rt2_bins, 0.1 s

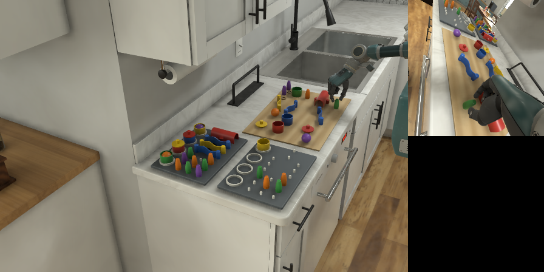R 434 -460 57, 1 1 -100, 64 77 1, 13, tips 14 27 124, 15 67 125, 6 43 74, -10 40 66, -21 39 60. Base. Camera -31 1332 955, 48 -71 -52, -84 -53 -5

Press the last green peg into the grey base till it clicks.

0 128 128 127 128 128 128 220 128 128 128 128 128 128 128 128 128 128 128 128 128 128 128 128 128 128
